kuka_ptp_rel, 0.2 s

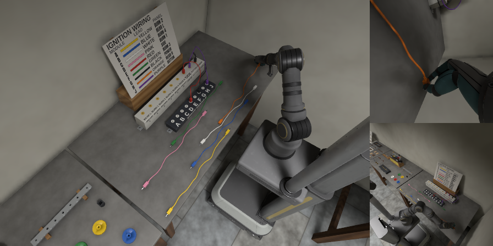R joints 39 42 -28 98 -76 -33 26, 379 -459 913, 3 -52 -85, 100 1 3, 1, tips 13 29 104, 14 48 105, 6 37 55. Torso joints 579. Base. Camera 149 630 1873, 31 -43 -85, -81 -59 1

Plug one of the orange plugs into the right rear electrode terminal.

PTP_REL {A1 -2.37, A2 -4.22, A3 -0.61, A4 -0.31, A5 -11.45, A6 -3.71, A7 16.02}
GRIP(0.0)
SET_middle({middle_x 0.0, middle_y 0.1, middle_z -1.4})
